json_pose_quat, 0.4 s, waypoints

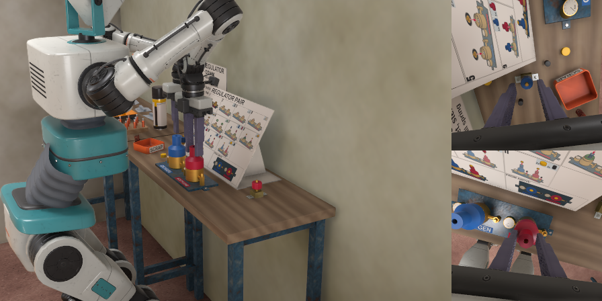R 346 -68 102, 0 0 -100, 12 -99 0, 38. L 458 242 73, 0 0 -100, -100 2 0, 43. Base. Camera -354 -1477 629, 47 82 -32, 87 -50 0
{"right": {"position": [0.346, -0.068, 0.102], "rotation": [0.001, 0.998, 0.062, 0.000], "gripper": 0.038}, "left": {"position": [0.458, 0.242, 0.073], "rotation": [0.003, -0.699, 0.715, 0.000], "gripper": 0.043}, "base": [0.000, 0.000, 0.000]}

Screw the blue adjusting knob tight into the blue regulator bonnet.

{"right": {"position": [0.346, -0.067, 0.102], "rotation": [0.001, 0.873, 0.488, 0.001]}}
